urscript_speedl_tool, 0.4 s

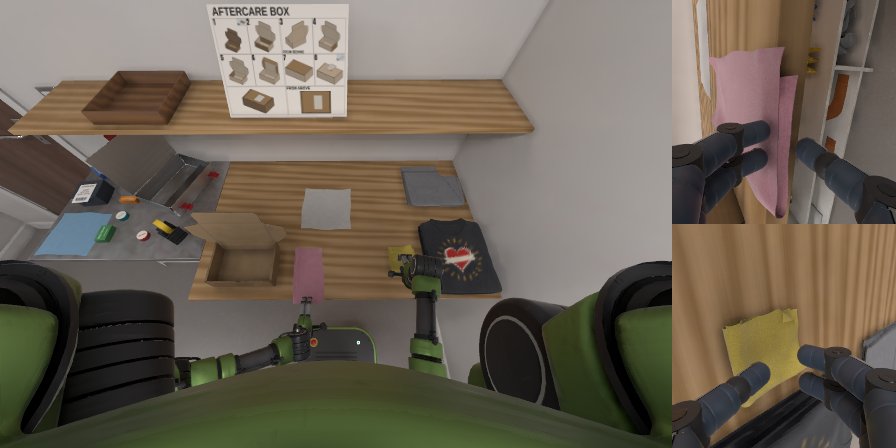R 265 853 305, 0 77 64, 0 -64 77, 20, tips 0 -19 145, 12 18 146, -12 18 147. L -117 978 180, 0 50 87, 0 87 -50, 19, tips 0 17 146, 12 -19 147, -12 -19 146. Base. Head 0 60. Camera 975, 0 87 50, 100 0 0

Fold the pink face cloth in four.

speedl(in_tool([0.000, 0.000, 0.000, 0.00, 0.00, 0.00]), a=5) # right
rq_move(214) # right
set_thumb([0.000, 0.000, 0.000]) # right
set_index([0.000, 0.000, 0.000]) # right
set_middle([0.000, 0.000, 0.000]) # right
speedl(in_tool([0.002, -0.008, -0.014, -0.03, 0.01, 0.00]), a=5) # left
rq_move(249) # left
set_thumb([0.000, -0.014, 0.000]) # left
set_index([0.000, 0.014, 0.001]) # left
set_middle([0.000, 0.011, 0.001]) # left
set_base([0.000, 0.000, 0.000])
set_head([0.00, 0.00])
